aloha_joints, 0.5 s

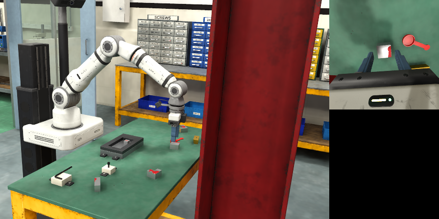R joints 1 40 81 1 59 -11, 682 -7 55, -1 1 -100, -17 98 1, 53. Torso joints 389. Base. Camera 1186 -1330 573, -38 89 -27, 91 40 5
[0.015, 0.703, 1.417, 0.012, 1.026, -0.197, 0.48, 0.389, 0.000, 0.000, 0.000]

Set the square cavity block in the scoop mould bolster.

[0.014, 0.740, 1.428, 0.012, 0.979, -0.201, 0.45, 0.389, 0.000, 0.000, 0.000]
